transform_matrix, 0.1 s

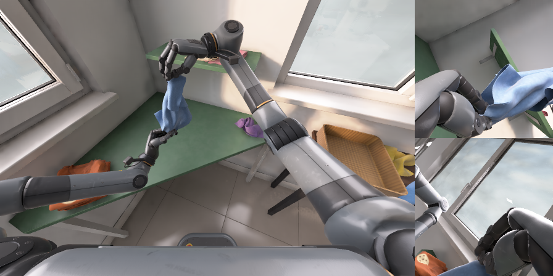R 544 116 1192, -24 62 -75, -27 70 66, 0, tips 15 46 120, 24 51 123, 6 56 125, -13 49 121. L 512 145 983, 40 -88 26, -91 -42 0, 0, tips 14 -40 123, 24 -48 124, 6 -48 125, -13 -48 121. Base. Head 0 50. Camera 127 0 1398, 64 0 -77, 0 -100 0
right matrix: -0.932 -0.272 -0.240 0.544 -0.363 0.697 0.619 0.116 -0.001 0.664 -0.748 1.192; gripper: 0.000; thumb: 0.015 0.046 0.120; index: 0.024 0.051 0.123; middle: 0.006 0.056 0.125; ring: -0.013 0.049 0.121
left matrix: -0.112 -0.909 0.402 0.512 0.237 -0.417 -0.878 0.145 0.965 -0.003 0.262 0.983; gripper: 0.000; thumb: 0.014 -0.040 0.123; index: 0.024 -0.048 0.124; middle: 0.006 -0.048 0.125; ring: -0.013 -0.048 0.121
base: 0.000 0.000 0.000
head: 0.001 0.881

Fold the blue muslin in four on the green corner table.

right matrix: -0.945 -0.246 -0.218 0.542 -0.328 0.712 0.621 0.111 0.002 0.658 -0.753 1.190; thumb: 0.020 0.063 0.112; index: 0.023 0.039 0.118; middle: 0.006 0.047 0.121
left matrix: -0.108 -0.923 0.369 0.510 0.196 -0.383 -0.902 0.151 0.975 -0.025 0.223 0.989; thumb: 0.020 -0.068 0.110; index: 0.022 -0.032 0.116; middle: 0.006 -0.039 0.120
